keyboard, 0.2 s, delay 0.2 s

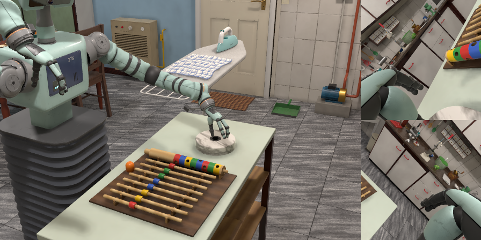R -340 345 951, 0 100 0, 89 0 -46, 81, tips 13 -10 103, 18 89 104, 3 90 105. L 138 751 1452, 17 96 -23, -56 28 78, 69, tips 13 1 105, 18 -80 107, 4 -81 106. Base. Camera 1657, -1 42 91, 100 2 0

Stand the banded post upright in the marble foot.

L> a17 r5 s18 i1 e6 x17 index 0 4 0 middle 0 4 0
